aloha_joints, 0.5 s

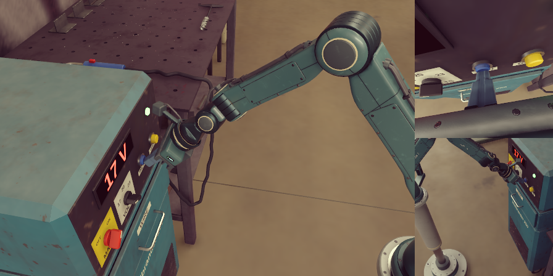R joints -2 40 100 -15 -2 -17, 620 99 952, 64 29 -71, 41 -91 0, 0. Camera 148 491 1554, 45 -60 -67, -81 -59 -2
[-0.041, 0.690, 1.745, -0.266, -0.037, -0.289, 0.00]

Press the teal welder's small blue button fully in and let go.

[-0.007, 0.615, 1.854, -0.294, -0.061, -0.330, 0.36]
